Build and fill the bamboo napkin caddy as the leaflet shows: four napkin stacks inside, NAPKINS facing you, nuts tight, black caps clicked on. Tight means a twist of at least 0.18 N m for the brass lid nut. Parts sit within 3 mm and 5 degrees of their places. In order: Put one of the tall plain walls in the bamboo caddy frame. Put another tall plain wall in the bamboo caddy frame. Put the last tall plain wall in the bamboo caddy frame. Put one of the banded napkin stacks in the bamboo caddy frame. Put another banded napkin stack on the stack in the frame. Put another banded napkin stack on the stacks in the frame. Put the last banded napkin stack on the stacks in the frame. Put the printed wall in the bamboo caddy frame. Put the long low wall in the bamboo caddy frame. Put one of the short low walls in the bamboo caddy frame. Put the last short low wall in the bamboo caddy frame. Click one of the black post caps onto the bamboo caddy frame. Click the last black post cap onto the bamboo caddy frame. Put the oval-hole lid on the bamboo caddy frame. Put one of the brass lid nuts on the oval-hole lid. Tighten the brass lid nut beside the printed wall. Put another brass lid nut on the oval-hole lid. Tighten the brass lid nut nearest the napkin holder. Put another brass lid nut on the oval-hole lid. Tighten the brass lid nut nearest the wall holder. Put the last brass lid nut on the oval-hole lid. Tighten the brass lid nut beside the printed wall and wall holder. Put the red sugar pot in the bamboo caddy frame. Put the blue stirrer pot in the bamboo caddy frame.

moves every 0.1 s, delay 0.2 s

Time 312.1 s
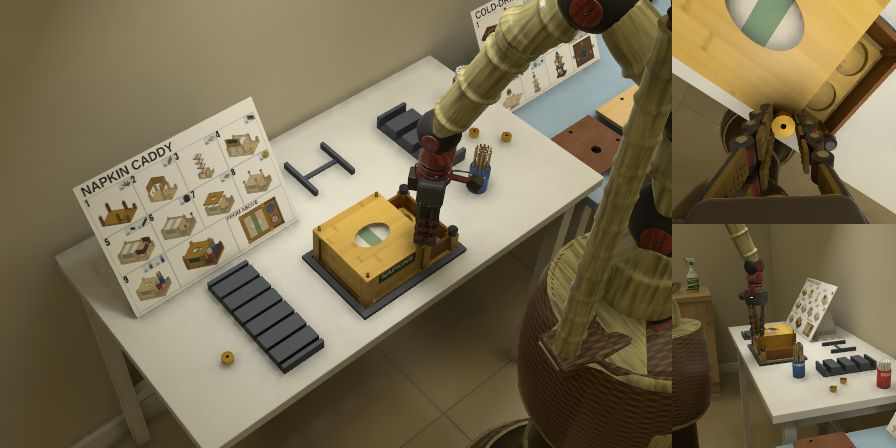C549 R542832532500600501530499595023e588673504

R501498499500552501500
R500499499499552501500
R500499499499552501500
R501499499500553501500
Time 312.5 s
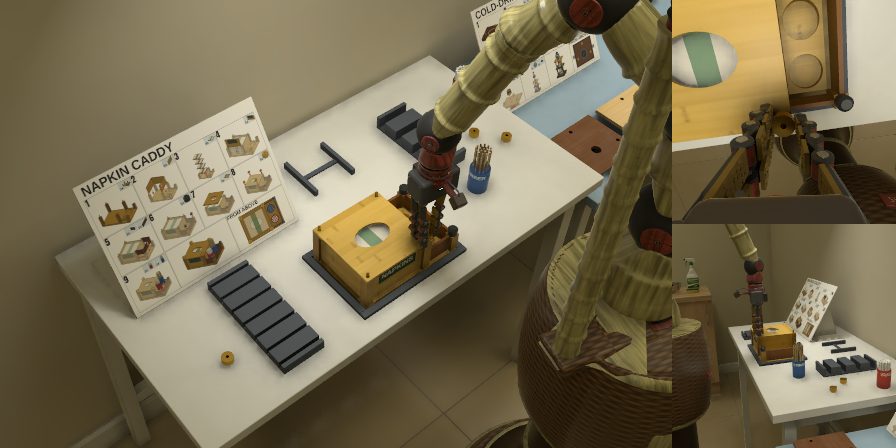C549 R542832532501600501589499546023e588673504

R501499499500552501500
R501499499500552502500
R501498500500552502500
R501498500500553501500
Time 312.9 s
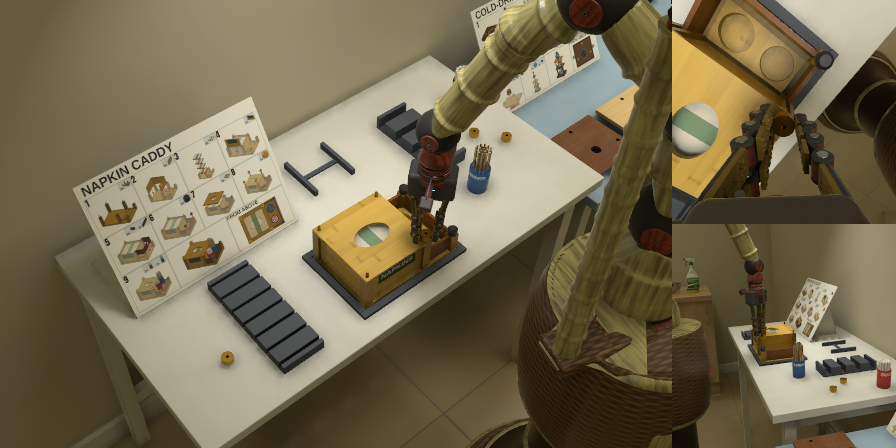C549 R542832532501600500596499471023e588673504

R501498500500549500500
R501499500500531500500
hold
R502499500
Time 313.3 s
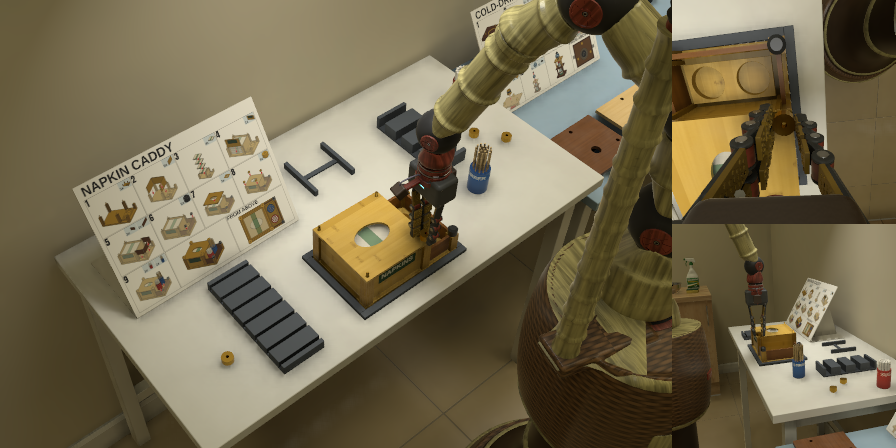C549 R541832532501600500553500415024e588673504

hold
R502499500501505500500
R502499500500524501500
R502499500500545501500
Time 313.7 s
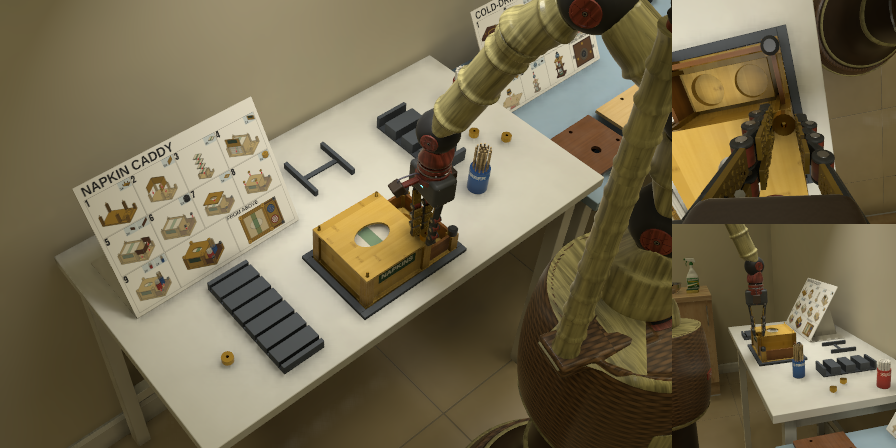C549 R541832532500600500549500413024e588673505

R501498500500554501500
R501498500500552500500
R501498500500533500500
R502498499500513500500
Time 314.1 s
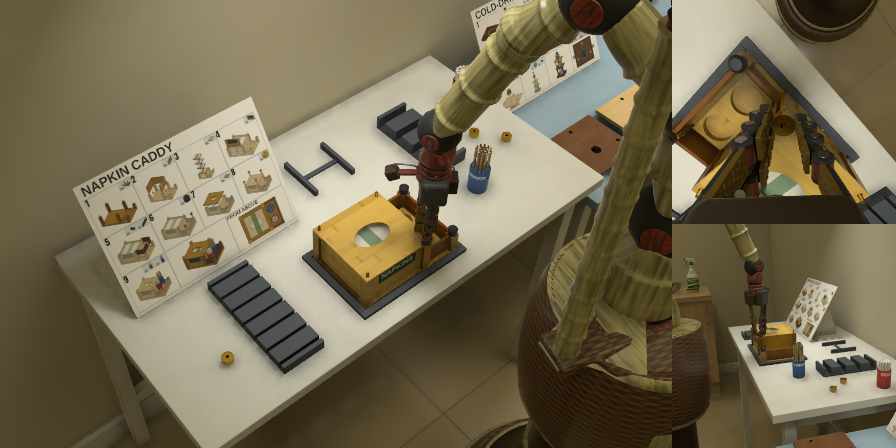C549 R541832532500600500488500401024e588673504

hold
hold
R501498500500500500522
hold
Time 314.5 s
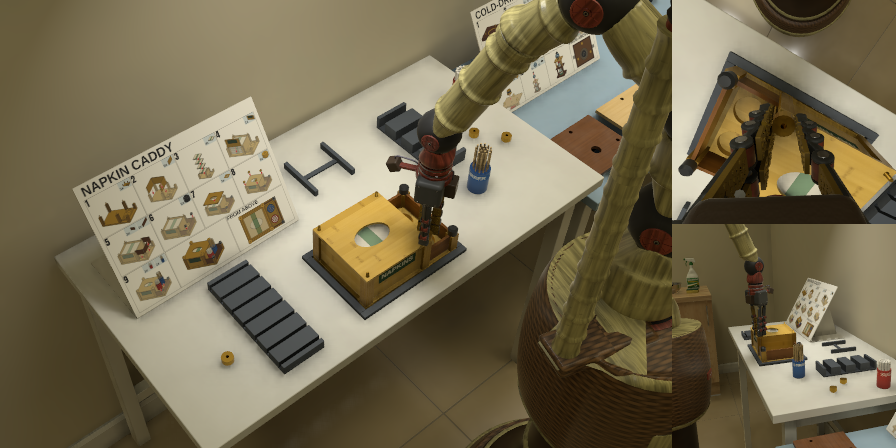C549 R542832532500600500468500405023e588673504

hold
hold
hold
hold
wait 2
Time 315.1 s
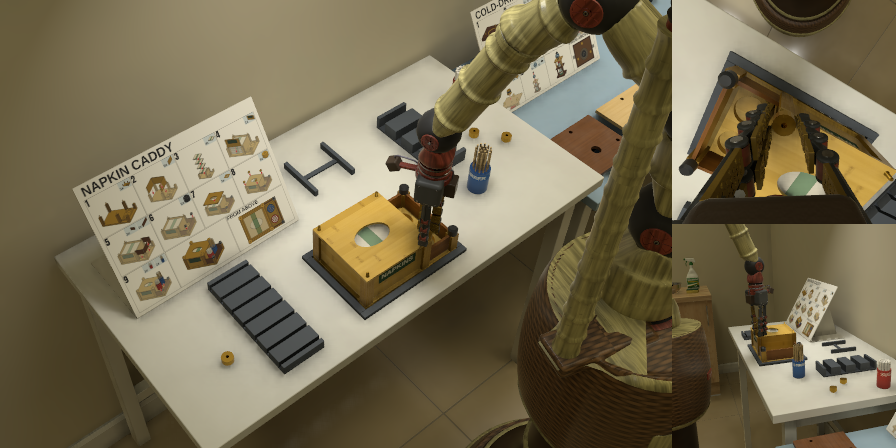C549 R542832532500600500468500405034e588673504

hold
hold
R502496499
R503483501500499500500
R504469505501498500500
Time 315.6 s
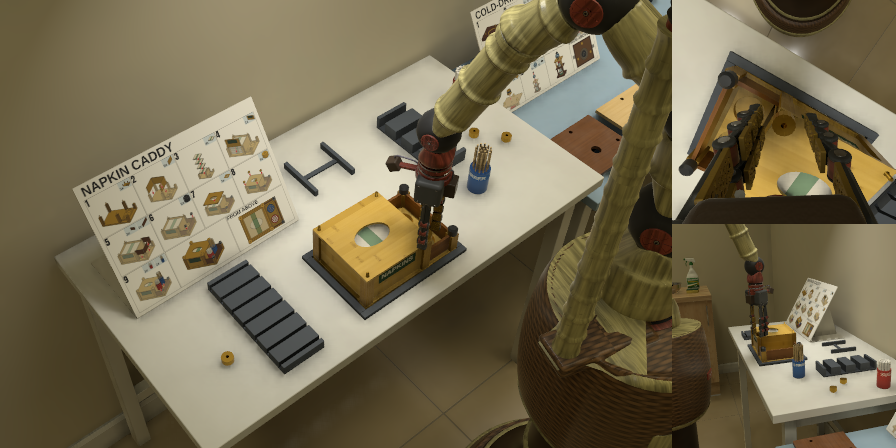C549 R542832532500600500468500405046e588673504

R509463513501491500500
R515464522500484500500
R521472534500478499500
R526482544500475499500
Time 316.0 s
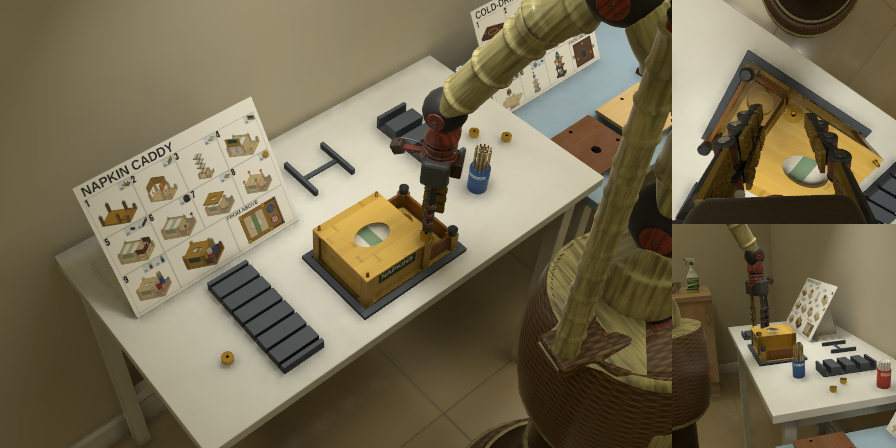C549 R544820536500600501477501403046e596668501

R529493549500473499500
R531501551500473499500
R532505551501473499500
R533507551502473499500
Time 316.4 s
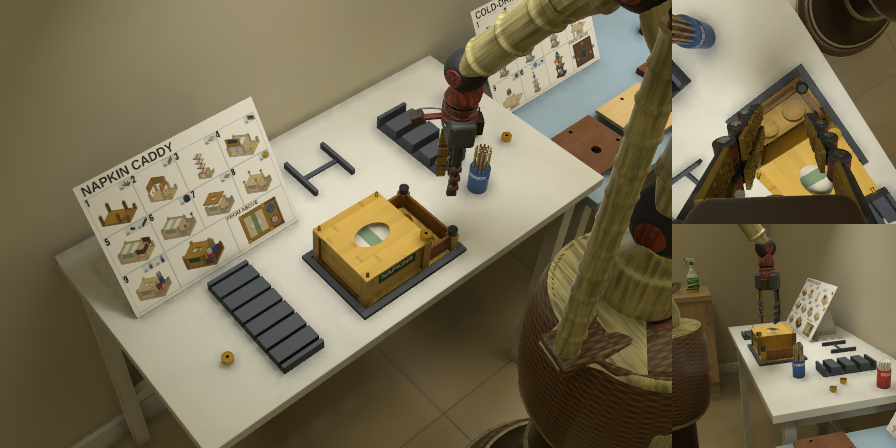C549 R554814555499600499514500401046e603665506

R532507552502473499500
R532507552501473499500
R532508552501473499500
R533508551502473499500
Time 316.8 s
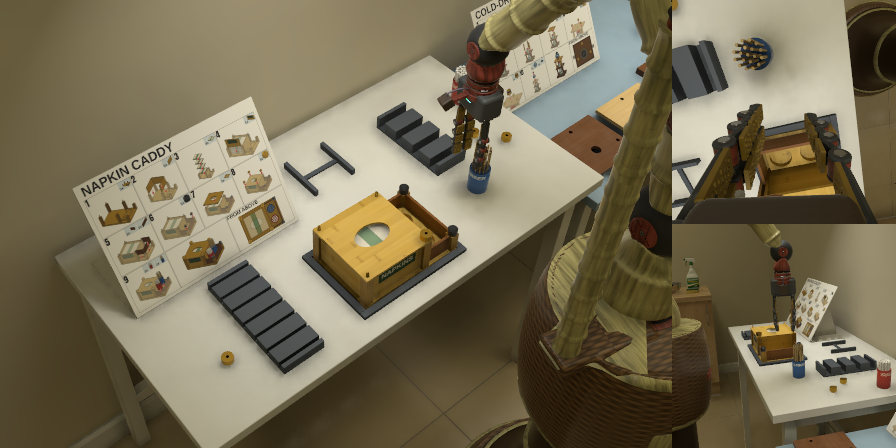C549 R567817577499600499552500414046e605669518

R533509551502473499500
R532510551501473499500
R531514551501473499500
R531517550501473499500
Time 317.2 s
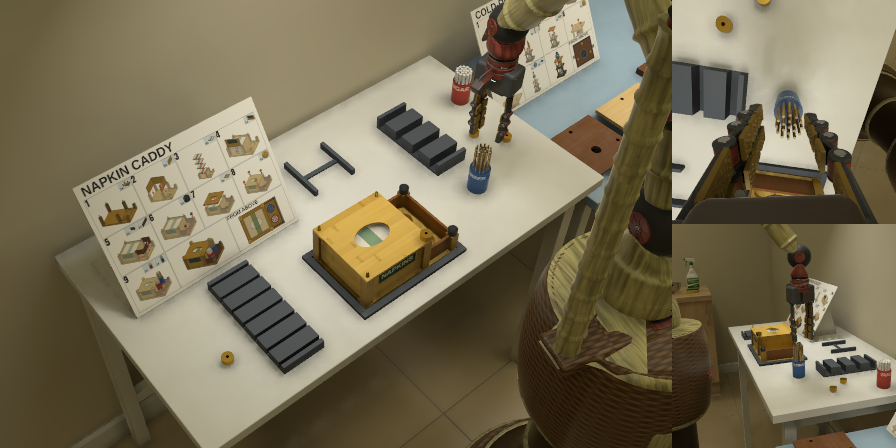C549 R580821600499600499581500441046e608674532

R530523547502473499500
R528528545502473500500
R524535538501473500500
R520540532501474499500
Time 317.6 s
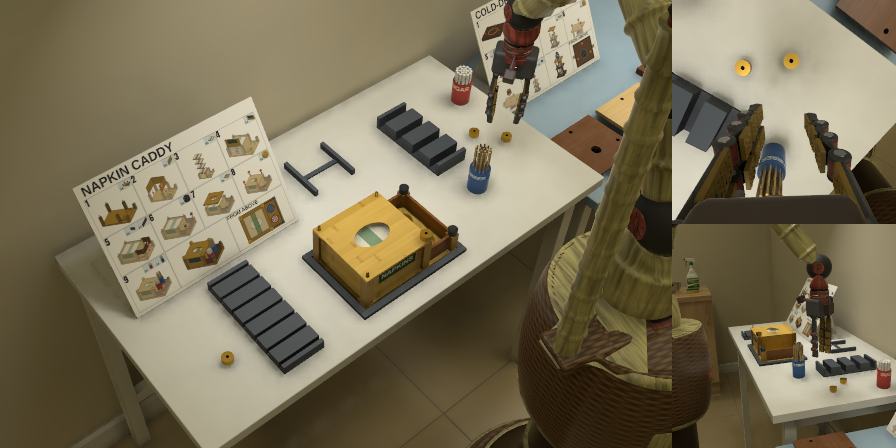C549 R592830621500600499597500478046e611684547

R513541520502480499500
R507536509502486500500
R502521502
hold
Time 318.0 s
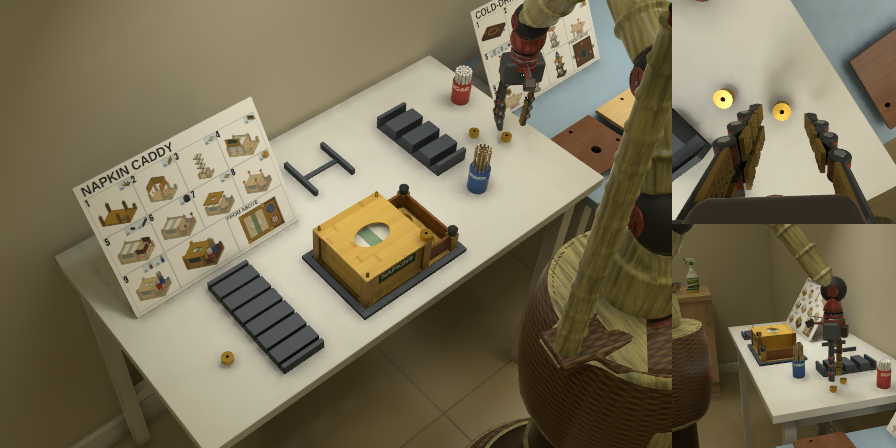C549 R599847633500600499599500511046e614699562

hold
R500499498
hold
hold
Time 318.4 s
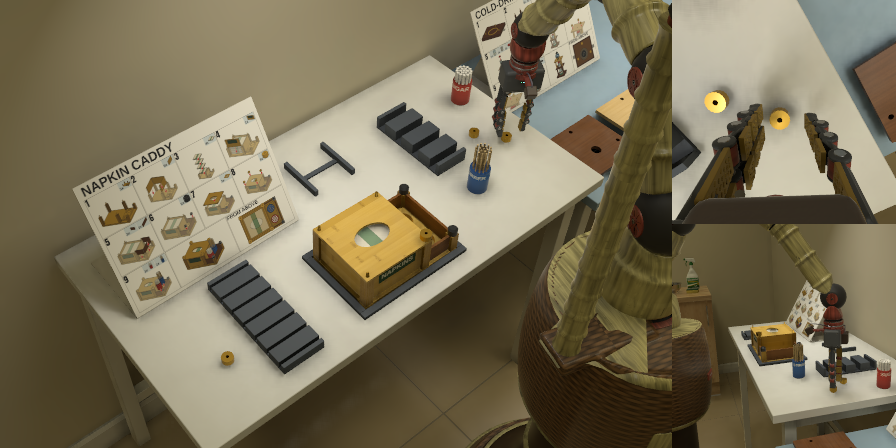C549 R600850633500600500599500514046e614702564

hold
R499499499
R499499499
hold
hold
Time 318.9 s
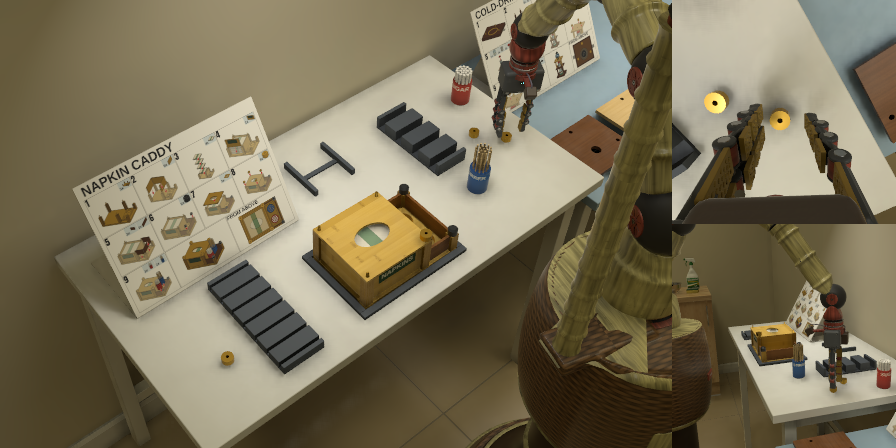C549 R599851633500600500599500514046e614703564

R499511497500499499500
R498521496
R499518496
hold
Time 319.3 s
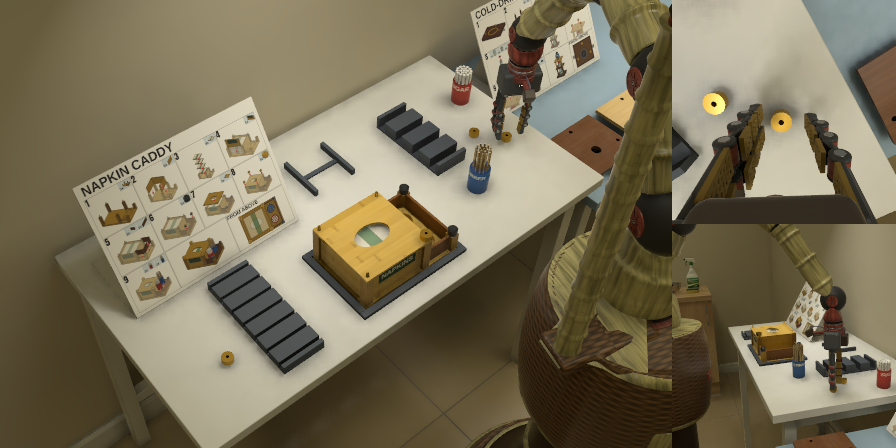C549 R599854633500600500599500515046e613704565

hold
hold
hold
hold
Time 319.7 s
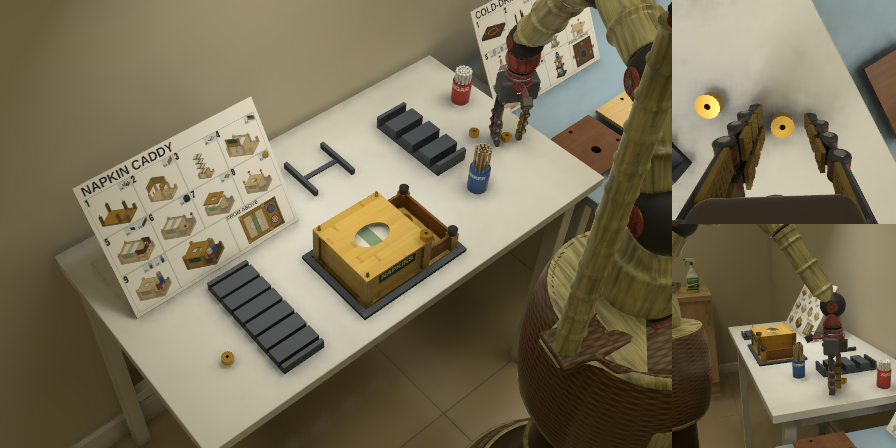C549 R599857632501600500599499515046e612707566

R500499499500500500467
hold
R500498499
hold
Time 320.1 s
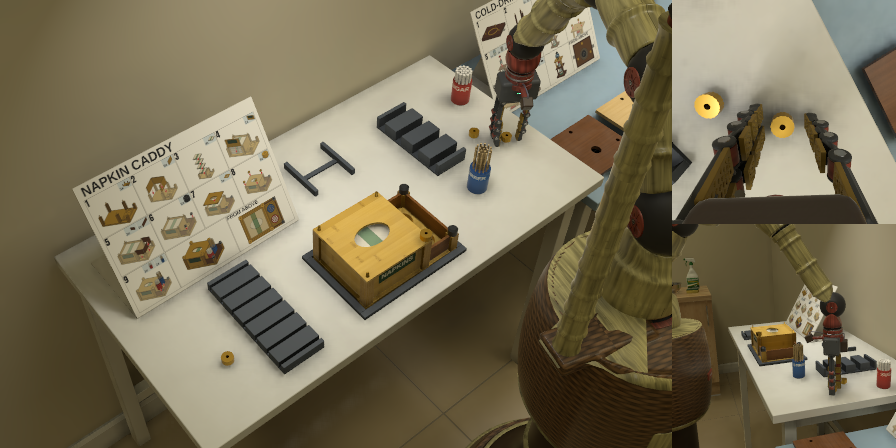C549 R599857632501600500599499515046e612707566

hold
hold
hold
hold
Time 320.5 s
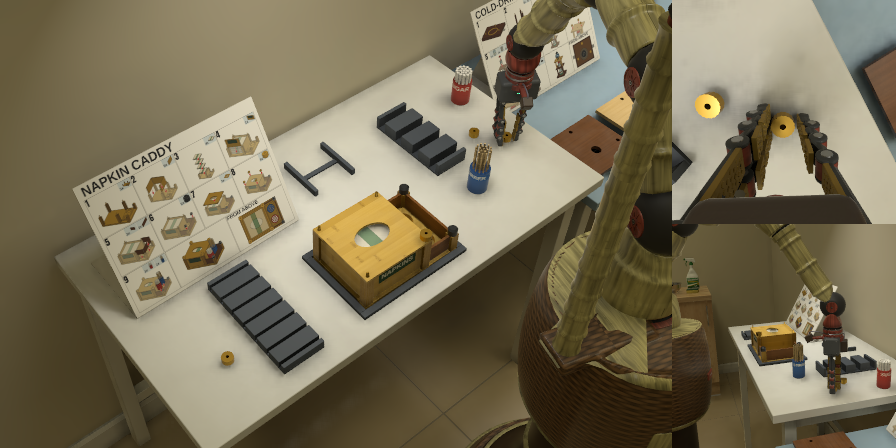C549 R599857632501600500599499515025e612707566

hold
hold
R500490498500497500500
R499475498500493500500
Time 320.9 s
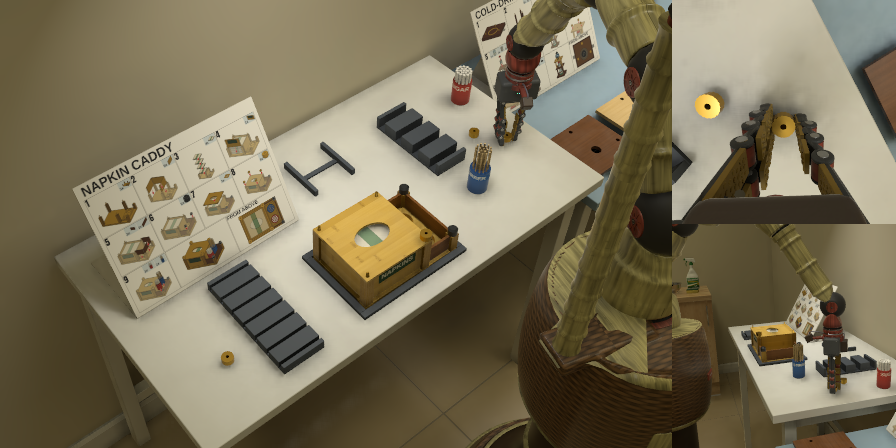C549 R599857632501600500599499515023e612707566

R497463497500485500500
R494459493500475500500
R490460490500467500500
R487461488499463499500
